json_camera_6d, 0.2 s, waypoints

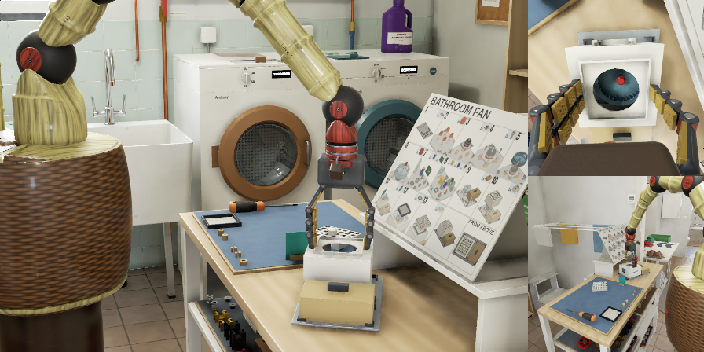R 155 133 1565, 0 97 24, 98 4 -17, 97. Base. Camera 616, 0 -97 -24
{"arm": {"position": [0.155, 0.133, 1.565], "rotation": [0.173, -0.233, 0.957, 0.985, 0.040, -0.169], "gripper": 0.097}, "base": [0.000, 0.000, 0.000]}

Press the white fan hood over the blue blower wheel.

{"arm": {"position": [0.162, 0.135, 1.570], "rotation": [0.173, -0.233, 0.957, 0.985, 0.040, -0.169], "gripper": 0.085}, "base": [0.000, -0.001, 0.000]}
